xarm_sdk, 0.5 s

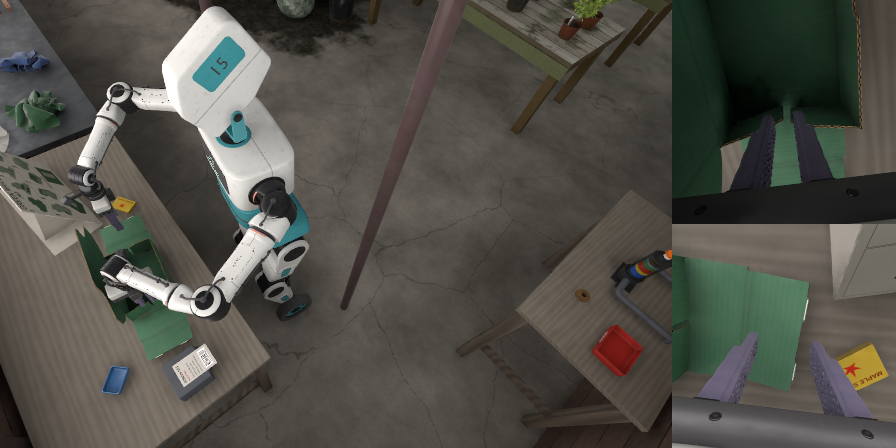R 513 -225 59, 0 5 -100, 2 -100 -5, 60. L 508 145 77, 1 0 -100, -100 -1 -1, 21. Base. Camera 278 771 1329, -34 -39 -85, -85 52 10
right.set_servo_cartesian([513.2, -225.2, 59.4, -176.9, -0.2, 1.3])
right.set_gripper_position(397)
left.set_servo_cartesian([508.1, 144.7, 77.4, -179.2, -0.3, -89.4])
left.set_gripper_position(142)
base.move(0.0, 0.0, 0.0)

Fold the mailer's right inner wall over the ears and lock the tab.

right.set_servo_cartesian([514.6, -217.1, 23.6, -176.5, 0.0, 1.3])
left.set_servo_cartesian([506.3, 148.9, 59.5, -180.1, 0.2, -89.2])
left.set_gripper_position(163)
